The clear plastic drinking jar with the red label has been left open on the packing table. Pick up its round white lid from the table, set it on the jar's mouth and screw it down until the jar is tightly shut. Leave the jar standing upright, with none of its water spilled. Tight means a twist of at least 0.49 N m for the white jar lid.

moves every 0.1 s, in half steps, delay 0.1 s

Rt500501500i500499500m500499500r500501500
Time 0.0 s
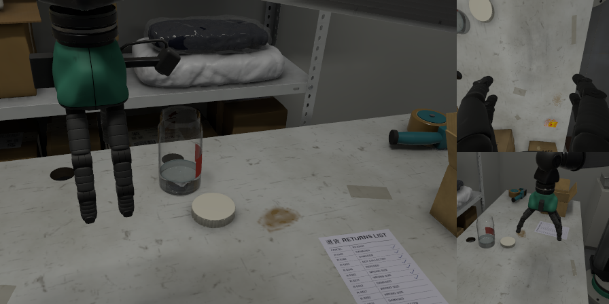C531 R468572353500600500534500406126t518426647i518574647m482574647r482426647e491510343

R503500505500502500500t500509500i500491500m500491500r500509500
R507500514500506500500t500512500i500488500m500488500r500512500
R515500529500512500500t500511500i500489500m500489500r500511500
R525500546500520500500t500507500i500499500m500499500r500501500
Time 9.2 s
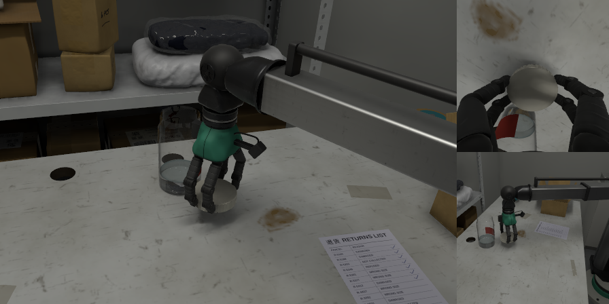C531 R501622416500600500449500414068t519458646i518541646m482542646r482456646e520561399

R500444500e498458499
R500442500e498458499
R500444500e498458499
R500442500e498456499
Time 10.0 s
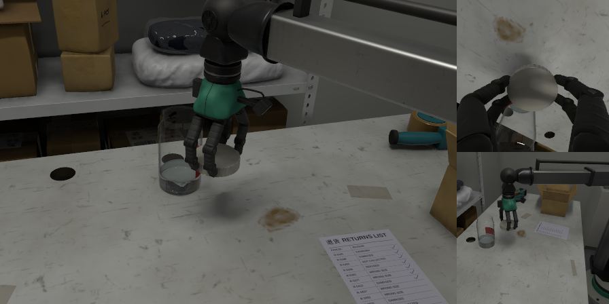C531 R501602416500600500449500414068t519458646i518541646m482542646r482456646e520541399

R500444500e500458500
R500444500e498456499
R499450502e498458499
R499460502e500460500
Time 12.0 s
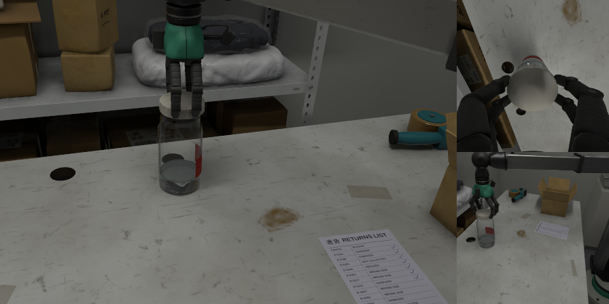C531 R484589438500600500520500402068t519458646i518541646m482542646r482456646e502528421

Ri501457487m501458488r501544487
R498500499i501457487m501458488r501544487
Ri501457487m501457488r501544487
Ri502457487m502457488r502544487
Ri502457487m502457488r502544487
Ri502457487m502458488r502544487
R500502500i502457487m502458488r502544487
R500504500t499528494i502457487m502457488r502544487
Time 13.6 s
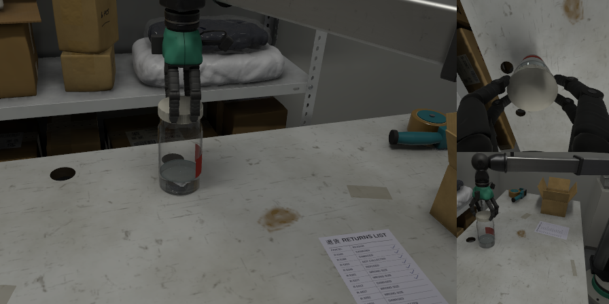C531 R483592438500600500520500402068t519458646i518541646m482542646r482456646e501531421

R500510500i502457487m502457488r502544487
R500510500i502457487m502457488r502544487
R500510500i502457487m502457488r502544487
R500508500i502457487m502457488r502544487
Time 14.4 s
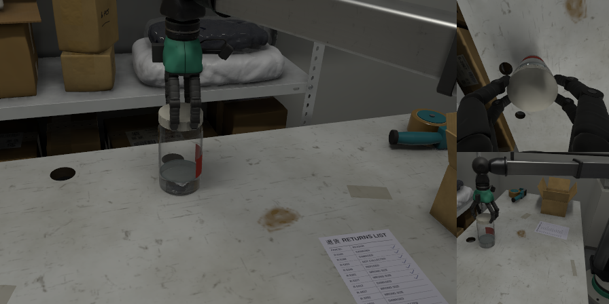C531 R483595438500600500520500402068t519458646i518541646m482542646r482456646e501534421

hold
hold
hold
hold
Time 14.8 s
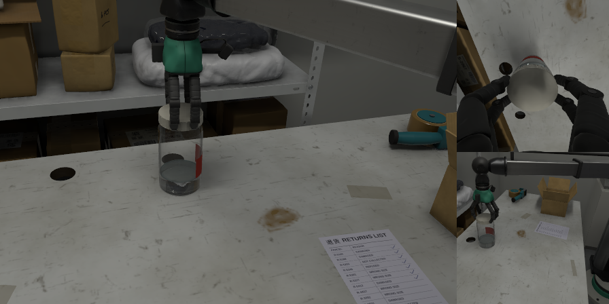C531 R483595438500600500520500402068t519458646i518541646m482542646r482456646e502534421

R500504500
R500510500
R500512500
hold
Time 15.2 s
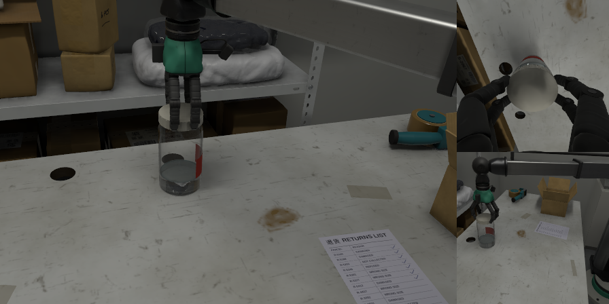C531 R483596438500600500520500402068t519457646i518541646m482542646r482456646e501535421

hold
Ri500459488r500544488
hold
hold
R497508503498518499500
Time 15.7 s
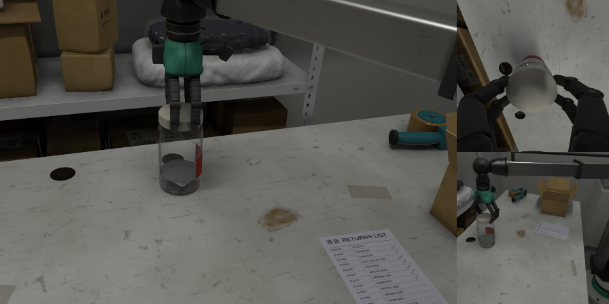C531 R483596437499600501520501402067t519456646i518540645m482541645r482455646e501535421

R497508503498540499500
R499508504498568499500
R499508504498594499500
R499508504498606499500
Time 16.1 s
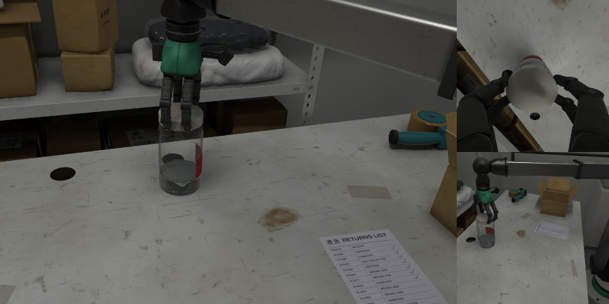C531 R483596437499600501482500402067t519457646i518540645m482541645r482455646e501535421

R499508504499608498500
R500508506498610499500
R500506506498610499500
R501506504498608499500
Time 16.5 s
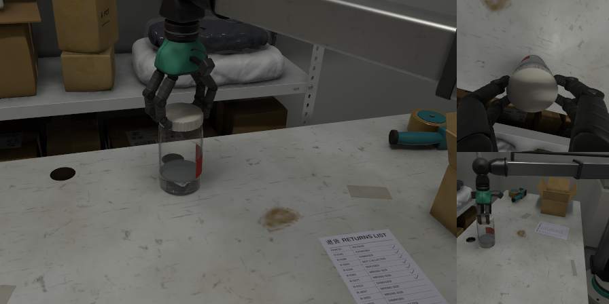C531 R483596437500600500416500446068t519457646i518541645m482542645r482456645e501535421

R501506504500608500500
R503506505500608500500
R503506505500610500500
R503506503498610499500
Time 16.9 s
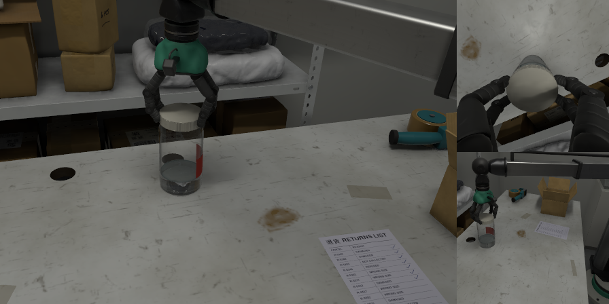C531 R483596438500600500406500533068t519457646i518541645m482542645r482456646e501535421

R503506503498608499500
R504506501500608500500
R504506501500608500500
R502506499500610500500
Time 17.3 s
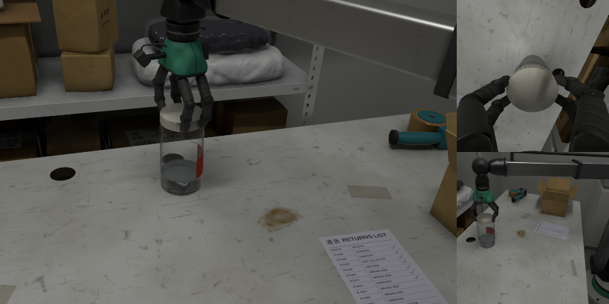C531 R484596438499600500459500591068t519457646i518541645m482542645r482456645e502535421

R502506499499610498500
R501504498498608499500
R499504498500604500500
R497504497500580500500
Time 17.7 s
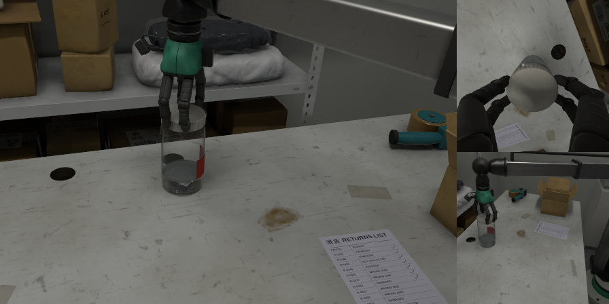C531 R484596438500600500529500596068t519457646i518541645m482542645r482456645e502535422

R497504497500552500500
R497504497500528500500
hold
hold
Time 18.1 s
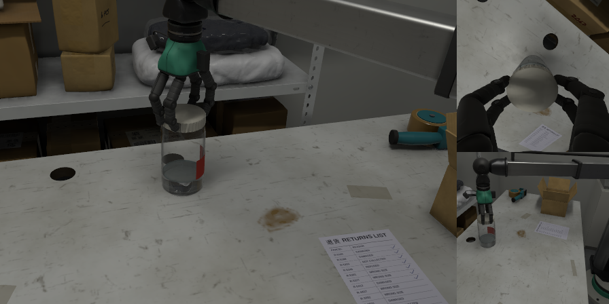C531 R484596438500600500559500580068t519457646i518541645m482542645r482456645e502535421

hold
R494508498
R494510498
R494510498
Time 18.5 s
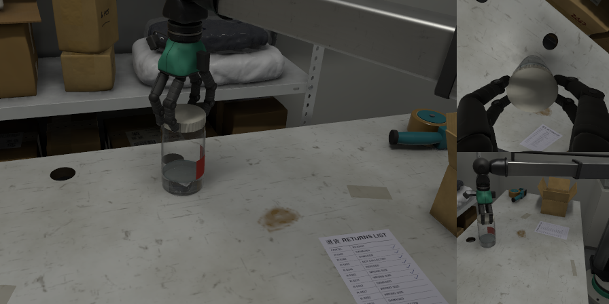C531 R484596438499600501559500580068t519457646i518541645m482542645r482456645e502535421

R494510498
hold
hold
R494510498498516499500
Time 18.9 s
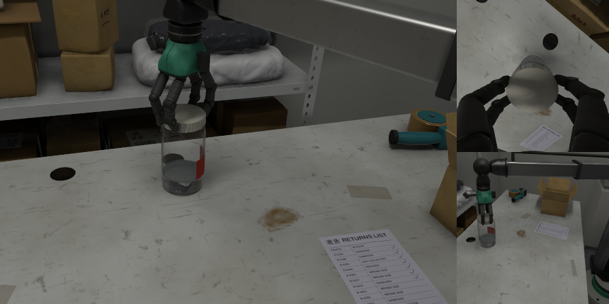C531 R484596438499600501559500580068t519458646i518541645m482542645r482456645e502536421

R494510498498532499500
R494510498499544498500
R494510498499552498500
R494510498498554499500
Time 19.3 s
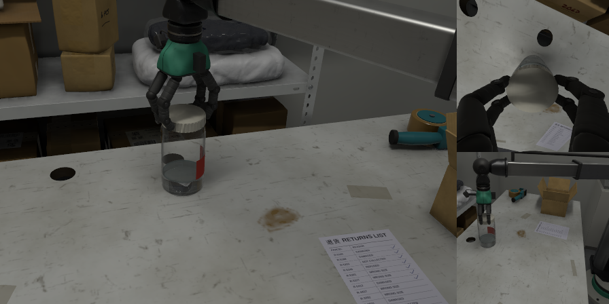C531 R484597438500600500578500563068t519458646i518541645m482542645r482457645e502536421

R494510498500552500500
R494508498500548500500
R492508498498542499500
R492508498498538499500
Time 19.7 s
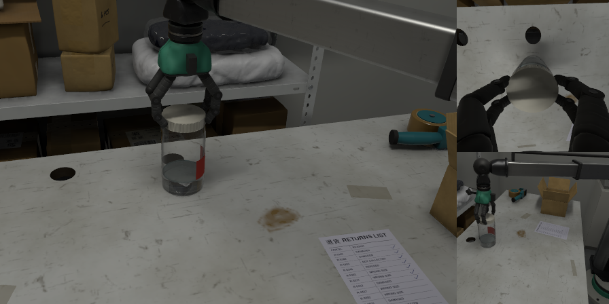C531 R484597438500600500596500528068t519458646i518541645m482542645r482457645e502536421

R492510500498532499500
R493510502500522500500
R493508502500512500500
R493508502498508499500
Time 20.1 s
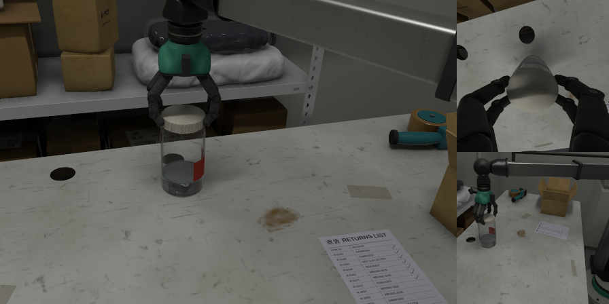C531 R484597437500600501599500514068t519458646i518541645m482542645r482456645e502536420

R493508504498510499500
R493510504500510500500
R493510504500508500500
hold
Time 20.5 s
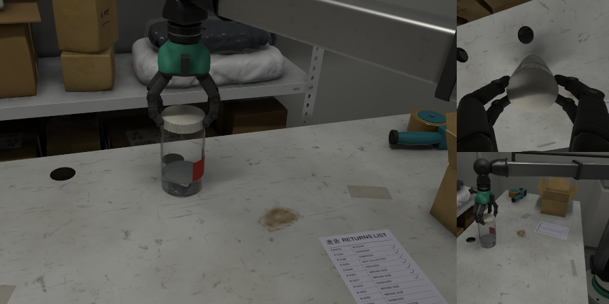C531 R484597437500600501599500510068t519458646i518541645m482542645r482456645e502536421

hold
R495510505500500500500
hold
hold
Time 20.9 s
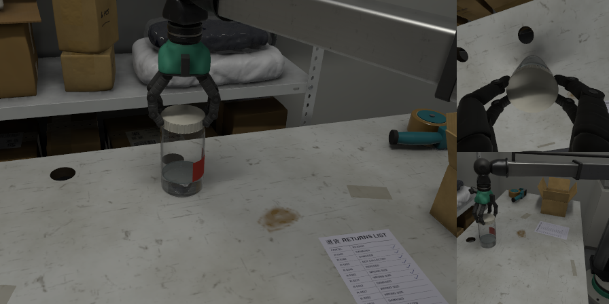C531 R484597437500600501599500512068t519458646i518541645m482542645r482456645e502536420

hold
R495510505498504499500t500517498i500473496m500473496r500527496
R493510504498506499500t500503500i500495500m500495500r500505500
Rt500499500i500501500m500501500r500499500
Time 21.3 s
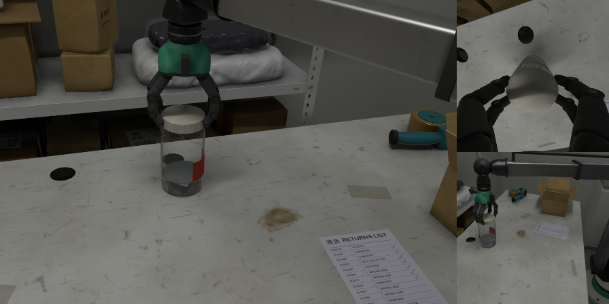C531 R484597437500600500599500510069t519457646i518542645m482543645r482456645e502536421

Rt500498500i500502500m500502500r500498500
Rt500496500i500502501m500502501r500497501
R500498500500500500500t500494500i500506501m500504501r500495501
Rt500487501i500516501m500513501r500486501
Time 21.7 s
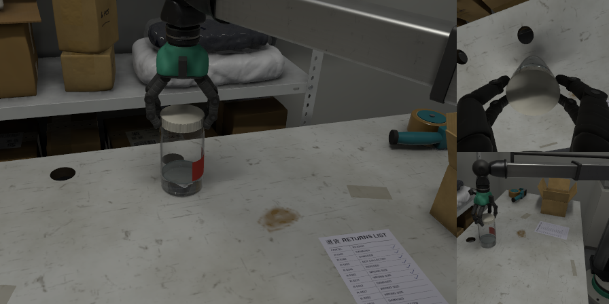C531 R484598438500600500600500509075t519454646i518545646m482547646r482453646e502536421

Ri500515500m500514500r500489500
R500498500i500509500m500509500r500493500
Ri500502500m500502500
Ri500499500
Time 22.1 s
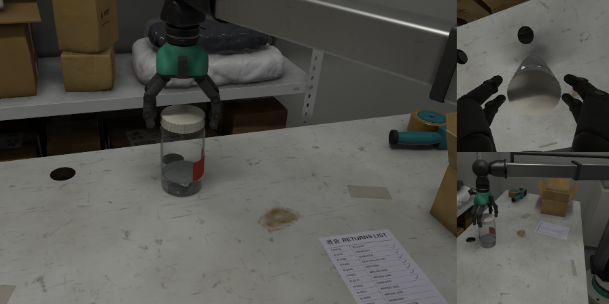C531 R484598438500600500600500509101t519442647i518559646m482560646r482442646e502536421

R500496500
R500486500m500499500e501486498
R500470500e502470499
R500454500e502460499
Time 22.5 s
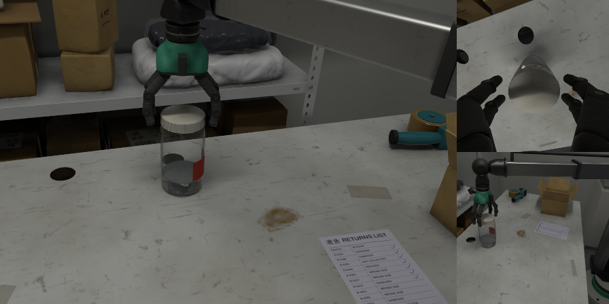C531 R484596438500600500600500509100t519442647i518558646m482559646r482442646e502535421

R500444500e502456499
R500444500e502456499
R500444500e502456499
R500444500e502458499
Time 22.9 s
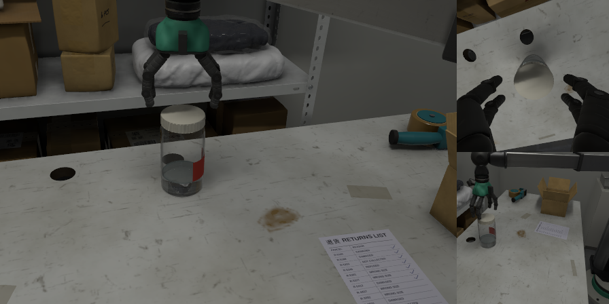C531 R484586438500600500600500509100t519442647i518558646m482558646r482442646e502525421

R500448500e501458498
R500458500e501458498
hold
hold
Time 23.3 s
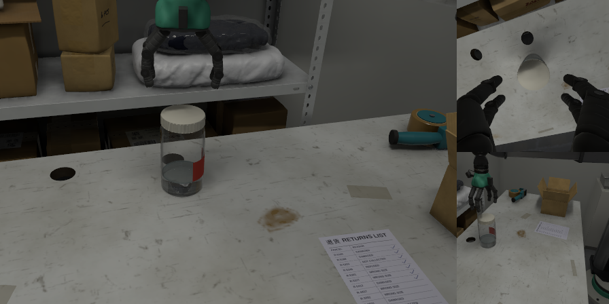C531 R484576438500600500600500509100t519442647i518558646m482558646r482442646e502515421

hold
R500500500
hold
hold
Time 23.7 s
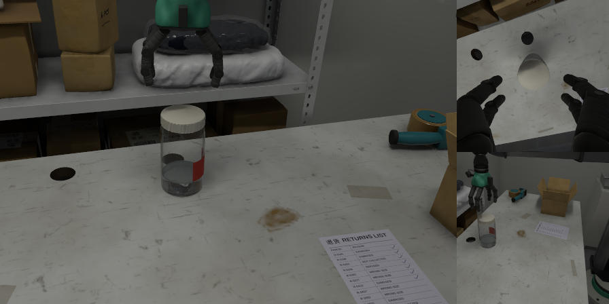C531 R484576438500600500600500509100t519442647i518558646m482558646r482442646e502515421

hold
hold
hold
hold
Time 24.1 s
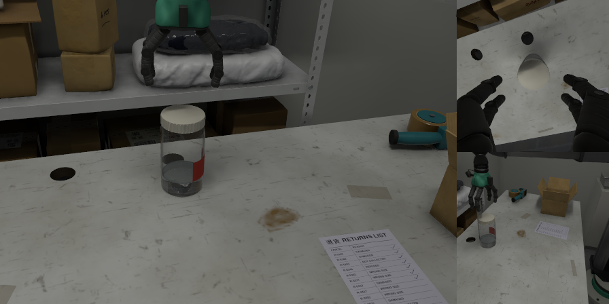C531 R484577438500600500600500509100t519442647i518558646m482558646r482442646e502515421

hold
hold
hold
hold
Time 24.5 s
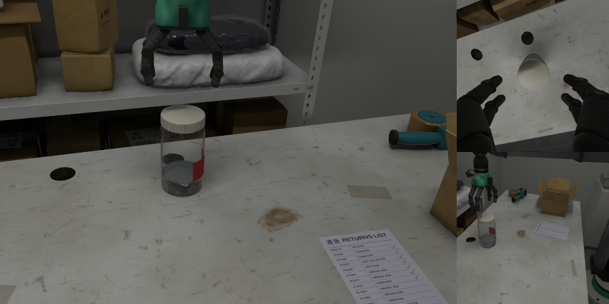C531 R484577438500600500600500509100t519442647i518558646m482558646r482442646e502515421

done
